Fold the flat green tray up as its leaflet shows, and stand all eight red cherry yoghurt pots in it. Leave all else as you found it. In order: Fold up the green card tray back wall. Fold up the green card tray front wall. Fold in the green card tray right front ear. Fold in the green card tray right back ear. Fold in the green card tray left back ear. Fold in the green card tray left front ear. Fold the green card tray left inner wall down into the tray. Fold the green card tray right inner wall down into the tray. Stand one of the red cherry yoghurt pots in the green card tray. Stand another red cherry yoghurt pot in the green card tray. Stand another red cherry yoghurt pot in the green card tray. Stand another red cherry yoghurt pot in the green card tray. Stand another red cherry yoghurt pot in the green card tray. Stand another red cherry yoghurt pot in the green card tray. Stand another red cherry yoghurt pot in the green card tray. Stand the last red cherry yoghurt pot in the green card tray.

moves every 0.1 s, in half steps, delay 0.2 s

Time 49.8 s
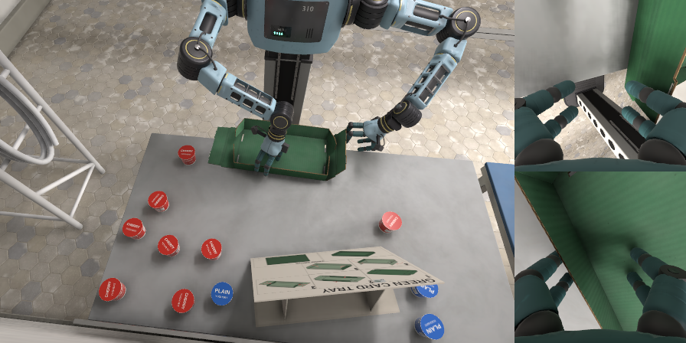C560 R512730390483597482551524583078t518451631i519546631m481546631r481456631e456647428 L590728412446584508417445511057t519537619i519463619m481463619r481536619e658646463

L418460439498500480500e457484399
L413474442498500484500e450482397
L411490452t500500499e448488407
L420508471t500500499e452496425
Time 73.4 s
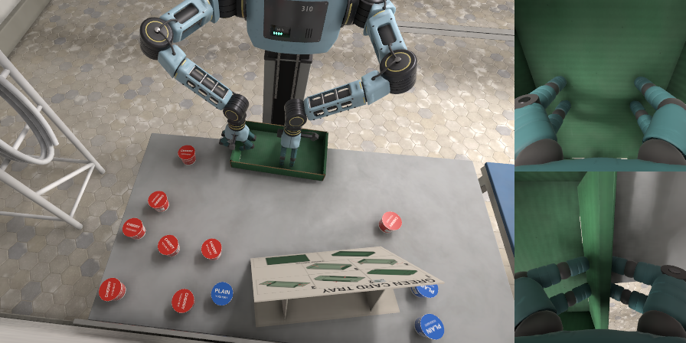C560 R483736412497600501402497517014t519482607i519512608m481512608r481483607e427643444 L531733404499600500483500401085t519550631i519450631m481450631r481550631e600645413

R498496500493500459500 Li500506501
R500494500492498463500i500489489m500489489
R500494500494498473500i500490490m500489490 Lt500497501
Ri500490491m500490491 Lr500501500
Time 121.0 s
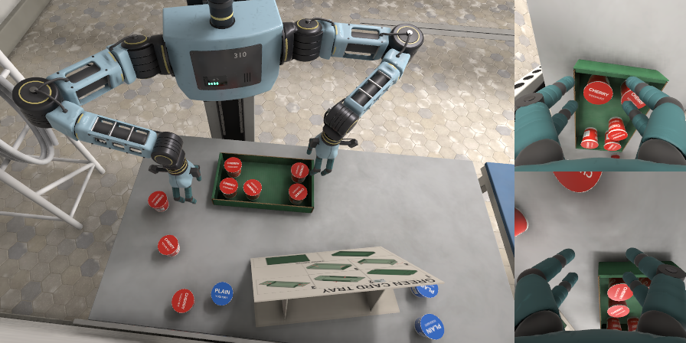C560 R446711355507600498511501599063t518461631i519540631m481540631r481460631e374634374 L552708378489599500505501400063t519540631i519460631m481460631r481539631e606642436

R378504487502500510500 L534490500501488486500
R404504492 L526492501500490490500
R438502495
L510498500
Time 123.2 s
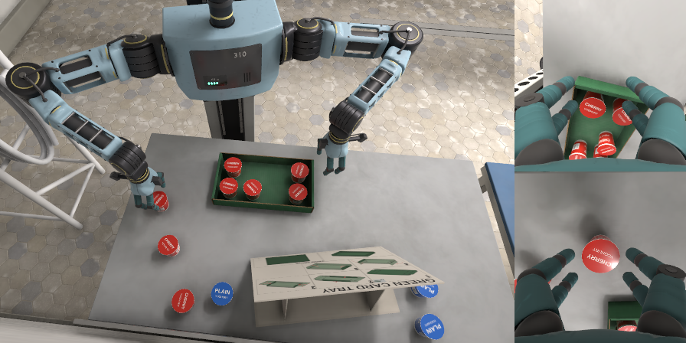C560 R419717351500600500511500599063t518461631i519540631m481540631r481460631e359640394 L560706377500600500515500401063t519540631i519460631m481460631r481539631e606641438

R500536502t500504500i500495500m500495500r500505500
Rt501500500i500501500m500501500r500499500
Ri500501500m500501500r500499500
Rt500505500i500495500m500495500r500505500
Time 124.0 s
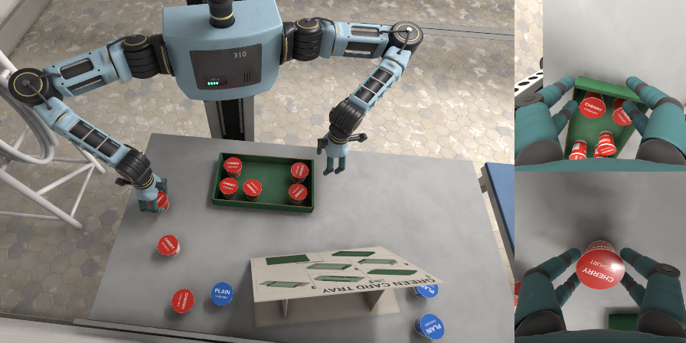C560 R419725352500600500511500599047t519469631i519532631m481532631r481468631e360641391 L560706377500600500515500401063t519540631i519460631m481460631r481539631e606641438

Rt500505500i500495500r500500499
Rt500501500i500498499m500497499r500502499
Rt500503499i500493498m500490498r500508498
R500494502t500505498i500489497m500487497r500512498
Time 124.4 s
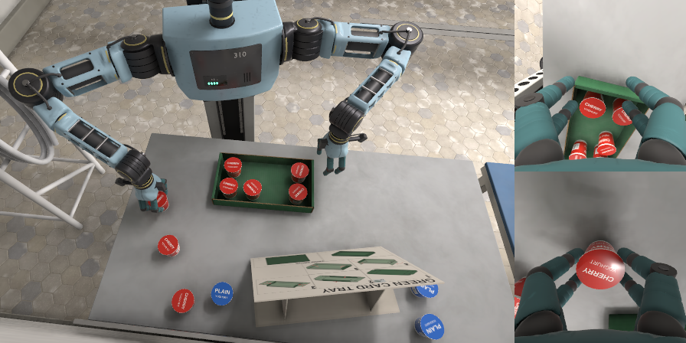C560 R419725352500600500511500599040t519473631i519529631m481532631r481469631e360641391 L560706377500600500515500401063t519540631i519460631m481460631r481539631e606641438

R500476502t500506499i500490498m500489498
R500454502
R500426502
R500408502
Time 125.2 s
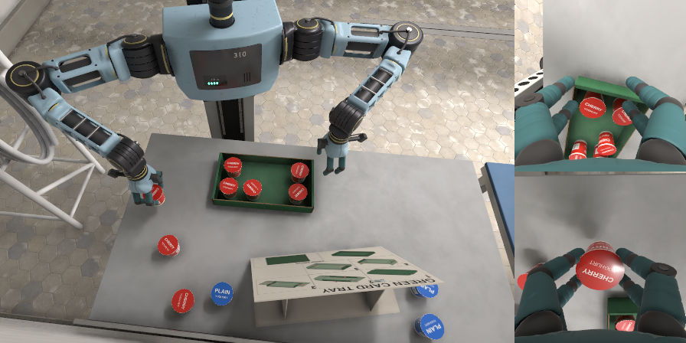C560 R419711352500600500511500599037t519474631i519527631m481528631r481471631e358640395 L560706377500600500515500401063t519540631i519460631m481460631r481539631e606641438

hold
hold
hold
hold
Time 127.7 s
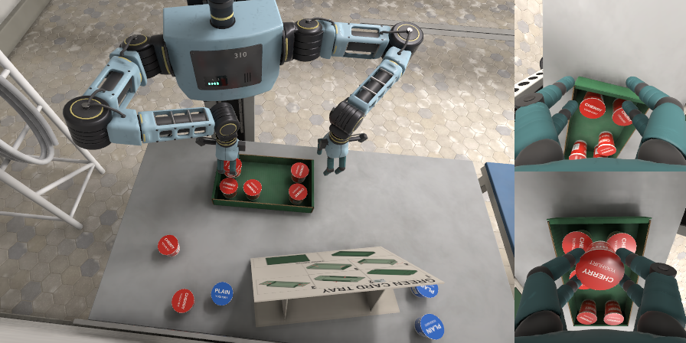C560 R482706376499600500510501600037t519474631i519527631m481528631r481471631e408631357 L560706377500600500515500401063t519540631i519460631m481460631r481539631e606642438

R573566531
R539582518e556540503
R516584509
R504570502
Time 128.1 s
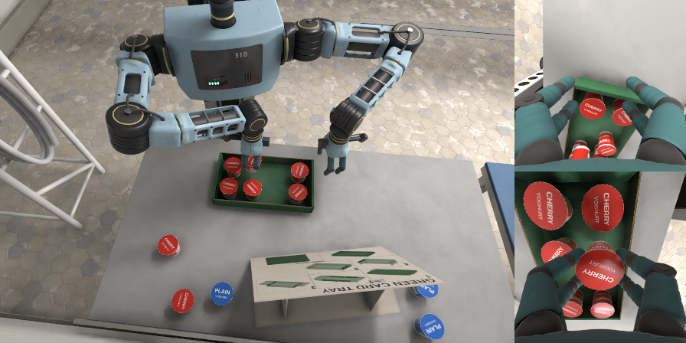C560 R497710382499600500510500600037t519474631i519527631m481528631r481471631e429635356 L560706377500600500515500401063t519540631i519460631m481460631r481539631e606642438

R500556502t500504499i500494499m500494499r500507499
R498534500t500501500i500498500m500498500r500502500
R498520500t500499500i500501500m500501500r500499500
Rt500497500i500503500m500503500r500497500 L498498502
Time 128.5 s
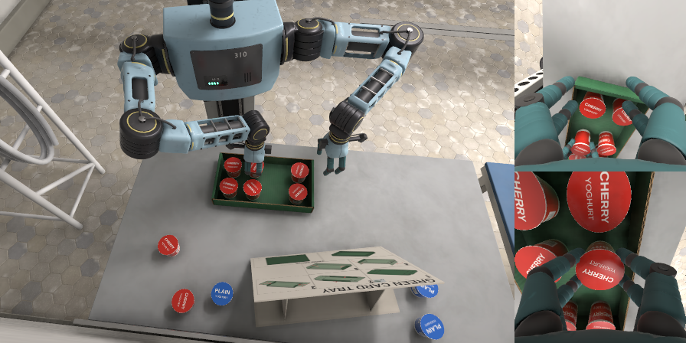C560 R500722383499600500510500600037t519474631i519527631m481528631r481471631e433640356 L560706377500600500515500401063t519540631i519460631m481460631r481539631e606641438

R498502502t500495500i500505500m500505500r500495500
Rt500490500i500509500m500509500r500491500
Rr500494500
Rt500495500i500505500m500503500r500497500
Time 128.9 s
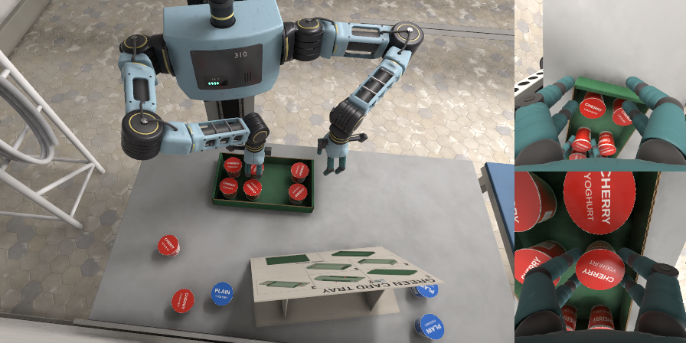C560 R500725382500600500510500600045t519470631i519531631m481532631r481467631e434641356 L560706377500600500515500401063t519540631i519460631m481460631r481539631e606641438

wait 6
R496498502
hold
hold
hold
R498480500 L500498502
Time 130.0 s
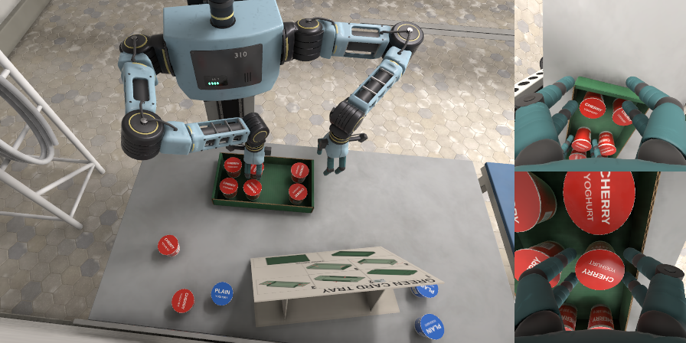C560 R500724382500600500510500600058t519463631i519537631m481537631r481463631e433641356 L560706377500600500515500401063t519540631i519460631m481460631r481539631e606641438

R496460500t500497500i500503500m500503500r500497500 L502498502
R488434491 L504498502
R477420481 L506498504
R452432456 L508498504
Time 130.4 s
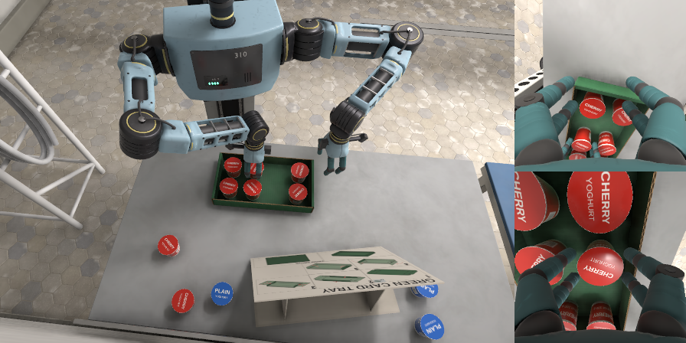C560 R499721382500600500510500600060t519462631i519538631m481538631r481462631e433640356 L560706377499600500515500401063t519540631i519460631m481460631r481539631e606641438

R429454431 L508498504
R410478412 L510500502
R400492403 L510500502
R396498401 L514500503
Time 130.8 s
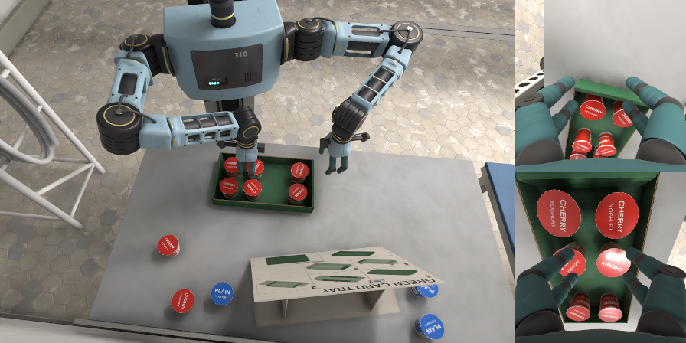C560 R493711375500600500510500600063t519460631i519539631m481540631r481460631e424635356 L562706378499600500515500401063t519540631i519460631m481460631r481539631e606642439

R396500401 L516498505
R396502401e403496526 L518498505
R396502399 L518498507
R396502399 L518498505
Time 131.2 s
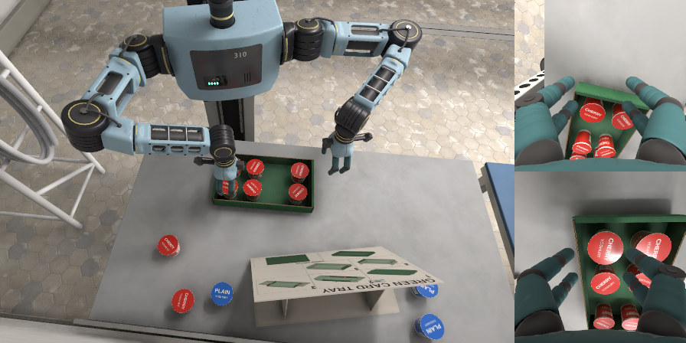C560 R477711359500600500510500600063t519460631i519539631m481540631r481460631e406634357 L564706378499600500515500401063t519540631i519460631m481460631r481539631e606642441

R396502399 L516498505
R396502399 L516498505
R396502399 L514500505
R396502399 L514500505
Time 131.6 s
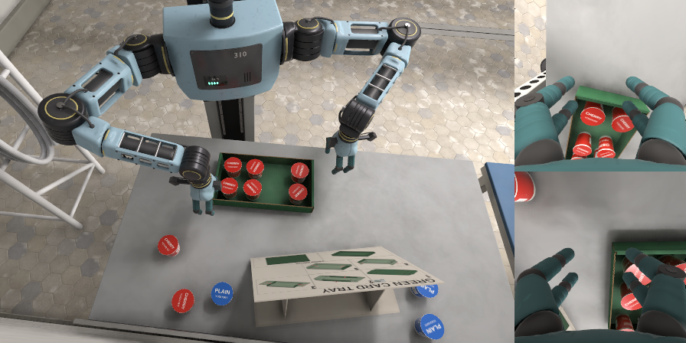C560 R462711343500600500510500600063t519460631i519539631m481540631r481460631e392634362 L567706378499600500515500401063t519540631i519460631m481460631r481539631e606642444

R396500399498502502500 L512500505
R398500401 L512498503
R404500408 L510498502
R419502422 L508498502
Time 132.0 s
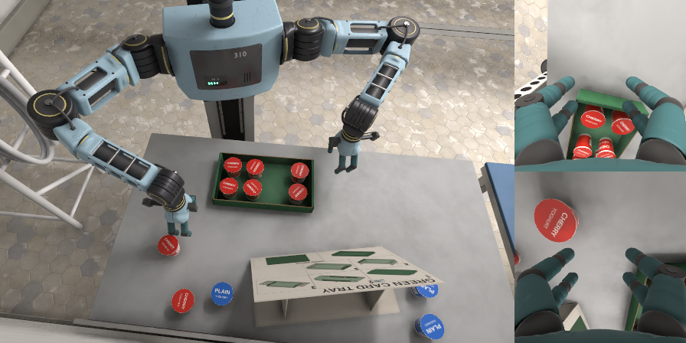C560 R448712329500600500510500600063t519460631i519539631m481540631r481460631e384636366 L569706379499600500515500401063t519540631i519460631m481460631r481539631e606642445

R439502441e500500500 L506498504
R462500462
hold
R492498494
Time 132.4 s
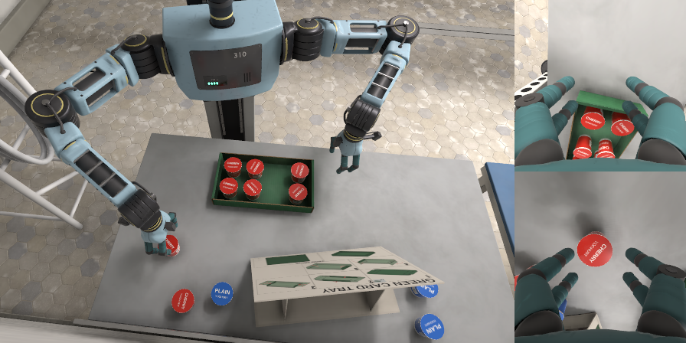C560 R434712315500600500510500599063t519460631i519539631m481540631r481460631e381637368 L571706379500600500515500401063t519540631i519460631m481460631r481539631e606643446

R498498500500500500500 L500500502
hold
hold
R502514504
R506530504
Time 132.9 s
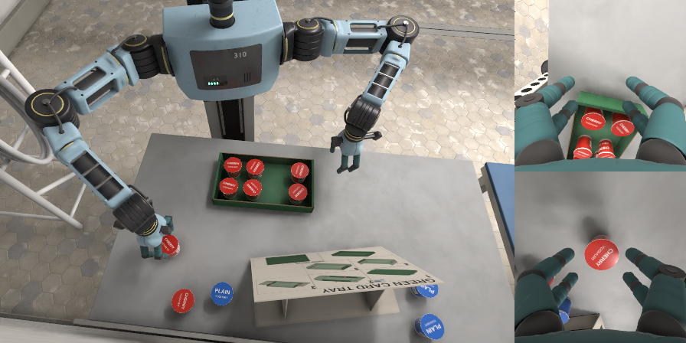C560 R432712314500600500510500599063t519460631i519539631m481540631r481460631e381636368 L571706379500600500515500401063t519540631i519460631m481460631r481539631e606643447

R506548504
R504558504t500501500i500499500m500499500r500501500
R502558502t500504500i500494500m500494500r500506500
R500554502i500497500m500496500r500504500
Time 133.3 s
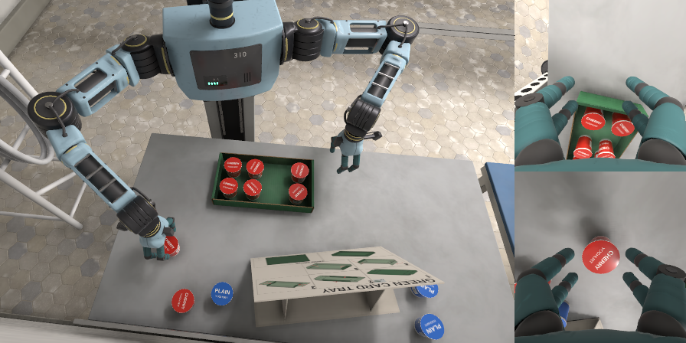C560 R433716314500600500510500599063t519460631i519539631m481540631r481460631e382638367 L571706379500600500515500401063t519540631i519460631m481460631r481539631e606643447

R500536502t500504500i500494500m500494500r500506500
Rt500501500i500500501m500499500r500501500
Ri500501500r500499500
Rt500505500i500495500m500495500r500505500
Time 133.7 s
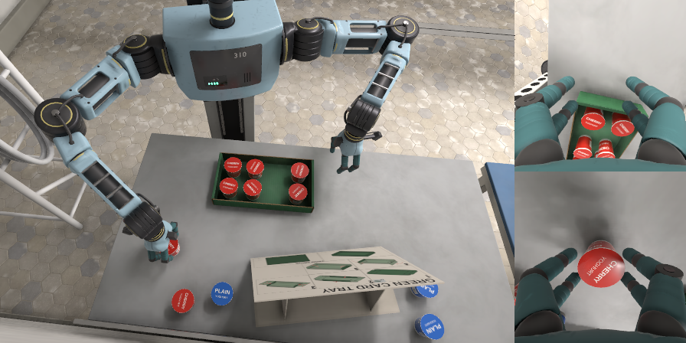C560 R433724314500600500510500599055t519464631i519535631m481535631r481465631e384641366 L571706379500600500515500401063t519540631i519460631m481460631r481539631e606643447

Ri500495500r500505500
R498500502
Rt500505500i500495500m500495500r500505500
Rt500505500i500495500m500495500r500505500
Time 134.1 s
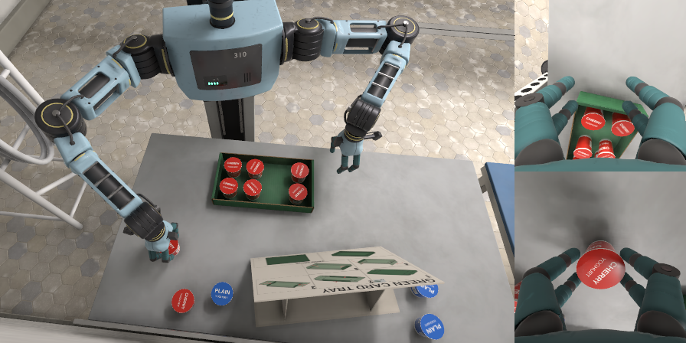C560 R433725314500600500510500599047t519468631i519532631m481532631r481468631e384642366 L571706379500600500515500401063t519540631i519460631m481460631r481539631e606643447

Rt500505500i500495500m500501500r500500501
Rt499500500i500499500m500499500r500501500
Rt500503500i500494499m500493499r500506499
Rt500506498i500489497m500487497r500512497
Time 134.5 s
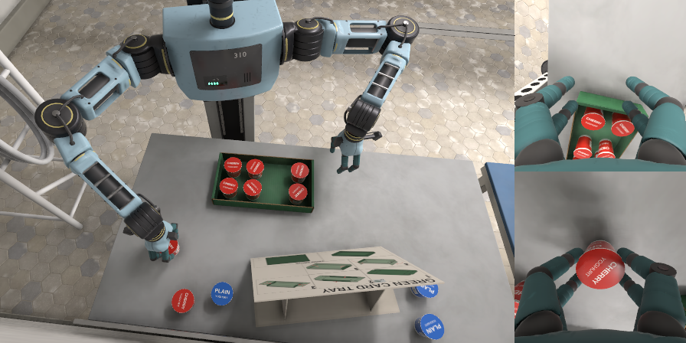C560 R433725314500600500510500599040t519472631i519529631m481531631r481470632e384642366 L571706379500600500515500401063t519540631i519460631m481460631r481539631e606643447

hold
R500494502m500490498r500510498
R500476502i500492498
R500454502
R500426502
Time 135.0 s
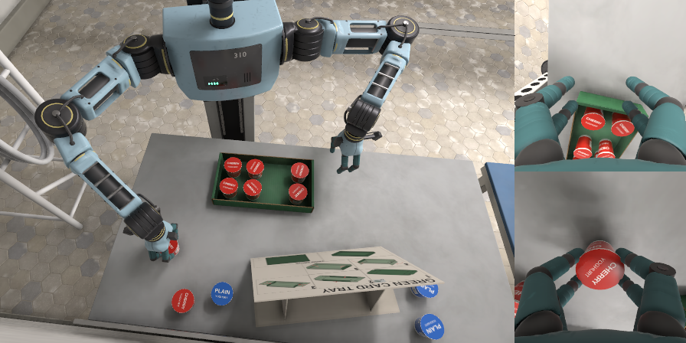C560 R433725314500600500510500599037t519473630i519526631m481528631r481472631e384642366 L571706379500600500515500401063t519540631i519460631m481460631r481539631e606643447

R500406502
R498408502
R498424502
R498452502
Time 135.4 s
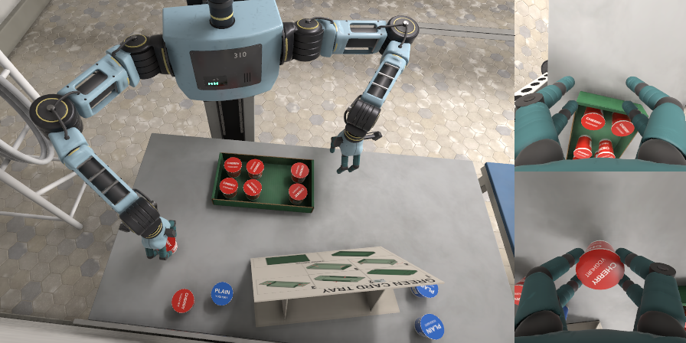C560 R433716314500600500510500599037t519473630i519526631m481528631r481472631e382638367 L571706379500600500515500401063t519540631i519460631m481460631r481539631e606643447

hold
hold
hold
hold
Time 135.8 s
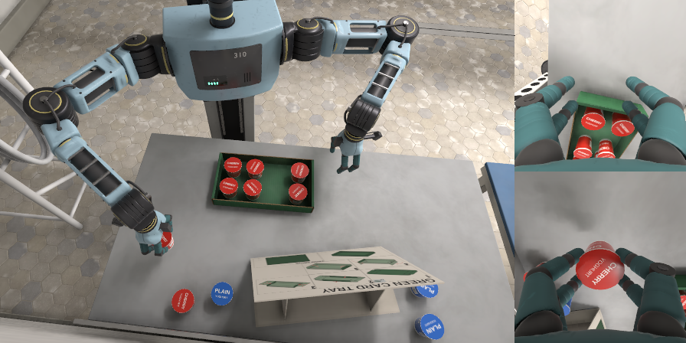C560 R433707314500600500510500599037t519473630i519526631m481528631r481472631e381635368 L571706379500600500515500401063t519540631i519460631m481460631r481539631e606643447

R515498517
R537498532e510490494
R566498555
R591498572
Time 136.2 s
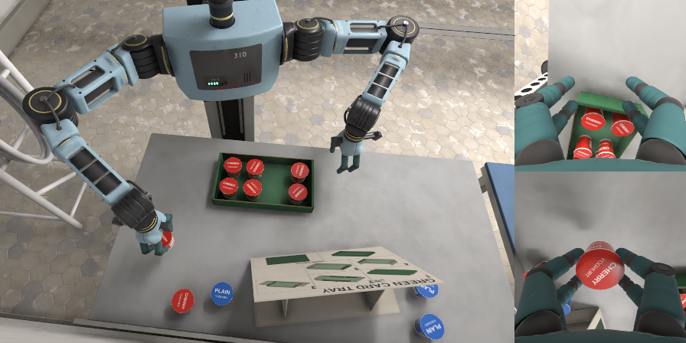C560 R434706315500600500510500599037t519473630i519526631m481528631r481472631e381635368 L571706379500600500515500401063t519540631i519460631m481460631r481539631e606643447

R608498587
R618496595
R622496600
R622496600
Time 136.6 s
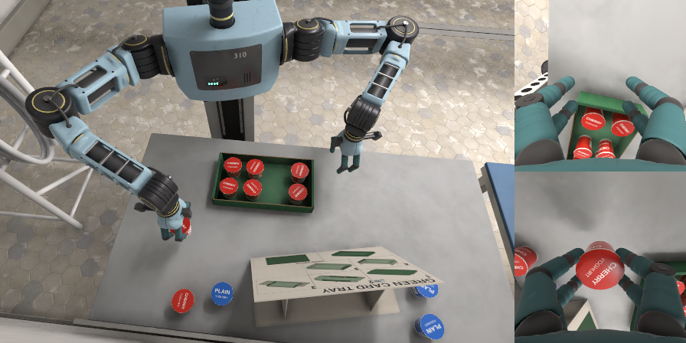C560 R448706325499600499510501599037t519473630i519526631m481528631r481472631e384633366 L571706379500600500515500401063t519540631i519460631m481460631r481539631e606643447

R622498600e582488466
R622498600
R622498600
R622496600
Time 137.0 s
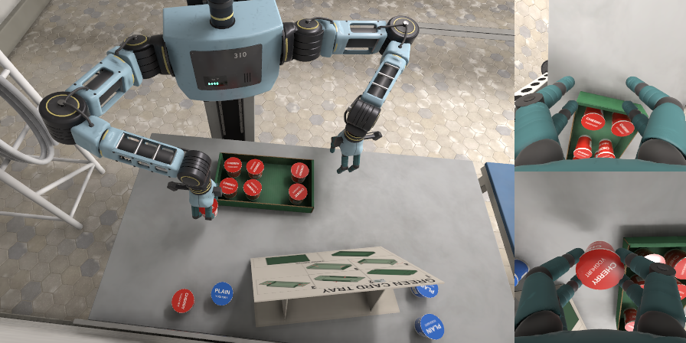C560 R467706340499600499510501599037t519473630i519526631m481528631r481472631e394632361 L571706379500600500515500401063t519540631i519460631m481460631r481539631e606643447

R622496600
R622496600
R622496600
R622498602
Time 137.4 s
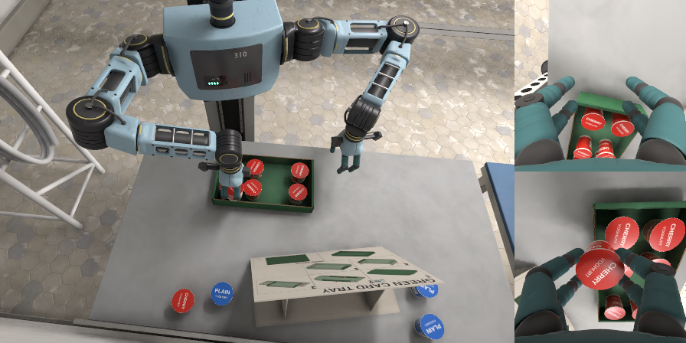C560 R486706355499600499510501599037t519473630i519526631m481528631r481472631e410631357 L571706379500600500515500401063t519540631i519460631m481460631r481539631e606643447

R622498600500498498500
R620504597
R602528583
R579558566
